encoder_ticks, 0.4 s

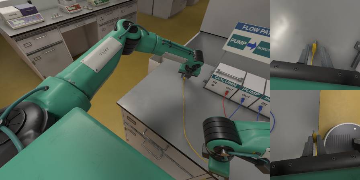R joints 98 24 -112 135 -92 96 13, 348 -152 76, 5 -42 -91, -99 -12 1, 10. L joints 94 14 -118 66 79 -57 73, 797 113 28, 41 10 -91, 23 -97 0, 28. Torso joints 581. Base. Camera 120 44 569, 54 38 -75, 57 -82 0
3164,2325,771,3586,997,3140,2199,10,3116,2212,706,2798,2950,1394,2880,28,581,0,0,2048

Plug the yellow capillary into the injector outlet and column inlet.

3163,2324,769,3586,995,3140,2199,0,3103,2209,703,2789,2944,1404,2882,28,582,0,0,2048
